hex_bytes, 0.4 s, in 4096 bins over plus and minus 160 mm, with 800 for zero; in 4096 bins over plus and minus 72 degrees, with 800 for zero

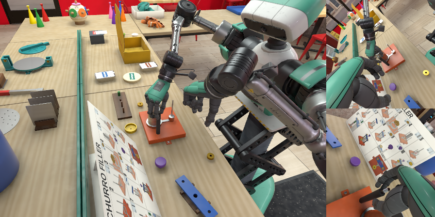R 2 555 667, -1 100 -2, -57 -2 -82, 25, tips 15 27 124, 24 67 126, 6 68 125, -10 41 60, -22 40 54. L 122 373 448, 0 100 0, 33 0 -94, 45, tips 15 -17 124, 23 -77 125, 6 -77 125, -10 -40 66, -21 -39 59. Base. Camera 690, 2 62 78, 100 -4 0

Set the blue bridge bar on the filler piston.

7FA7FD784800800800BB28008008008008008008008008008017E78258097FA8267F581B8638057FC8446BA7FE8438038037BB8038037BD803800800800800800800800800800
